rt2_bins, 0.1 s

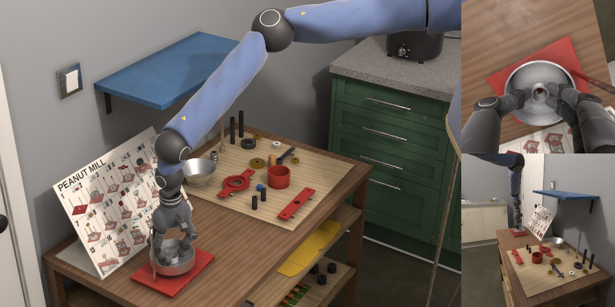R 908 -32 862, 1 -3 -100, 88 48 0, 24, tips 0 -23 176, 15 23 178, -15 24 178. Base. Camera 677 1563 2129, 4 -86 -51, -100 -3 -1

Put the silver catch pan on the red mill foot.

0 128 128 126 128 128 128 239 128 128 128 128 128 128 128 128 128 128 128 128
